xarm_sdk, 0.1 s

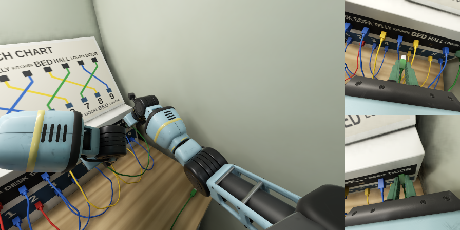R 737 -49 174, 57 34 -75, 52 -85 0, 15. L 551 84 196, 57 36 -74, 53 -85 -1, 15. Base. Head -22 34. Camera 138 -34 605, 77 -31 -56, -37 -93 0
right.set_servo_cartesian([736.5, -49.5, 174.1, 179.9, -41.7, 31.4])
right.set_gripper_position(116)
left.set_servo_cartesian([551.5, 83.5, 196.0, -179.3, -42.1, 31.2])
left.set_gripper_position(116)
base.move(0.0, 0.0, 0.0)
head.move(-21.8, 33.9)

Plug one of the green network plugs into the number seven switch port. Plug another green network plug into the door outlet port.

right.set_servo_cartesian([739.5, -47.2, 174.0, 179.9, -41.9, 31.4])
right.set_gripper_position(0)
left.set_servo_cartesian([552.3, 83.9, 195.3, -179.3, -42.0, 31.2])
left.set_gripper_position(0)
